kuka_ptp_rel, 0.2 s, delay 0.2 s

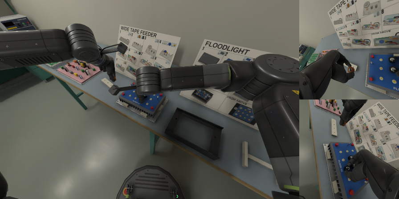R joints 105 13 -93 109 -121 79 -98, 461 75 70, 0 0 -100, 95 31 0, 6, tips 14 33 124, 16 62 125, 7 45 63, -10 43 56, -22 42 51. L joints 130 48 -113 111 74 -73 76, 536 217 142, 0 0 -100, -98 -19 0, 9, tips 15 -29 124, 15 -61 125, 7 -46 63, -10 -43 56, -22 -42 50. Torso joints 193. Base. Head 4 42. Camera 148 7 451, 63 5 -77, 7 -100 -1

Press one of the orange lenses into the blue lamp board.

R: PTP_REL {A1 0.00, A2 0.02, A3 0.00, A4 0.13, A5 -0.04, A6 0.05, A7 0.10}
R: GRIP(0.0)
L: PTP_REL {A1 0.04, A2 0.03, A3 0.00, A4 0.14, A5 -0.03, A6 -0.05, A7 0.10}
L: GRIP(0.0)
